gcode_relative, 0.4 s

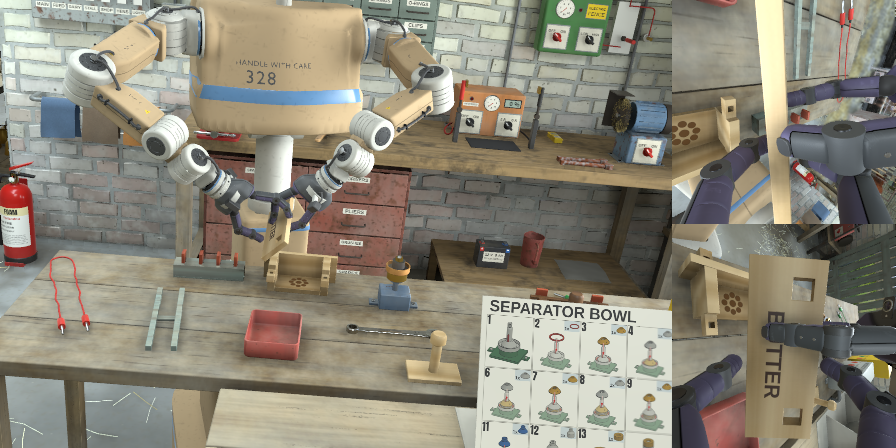R 363 -74 203, -6 79 -61, 31 60 74, 74, tips 0 -48 146, 0 43 147. L 331 -59 196, -31 -60 -73, -8 -75 65, 5, tips 0 9 145, 0 -12 146. Base. Camera 1776 -400 812, -88 29 -38, 28 96 9

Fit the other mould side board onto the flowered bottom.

T1 G91 G1 X3.9 Y-74.3 Z24.9 A-13.7 B-0.9 C-0.1 S93.4
T1 M100 (thumb) 0.0 -1.3 0.1
T1 M100 (index) 0.0 3.3 -0.8
T2 G91 G1 X-0.2 Y-0.4 Z0.1 A0.0 B0.0 C0.0 S0.0
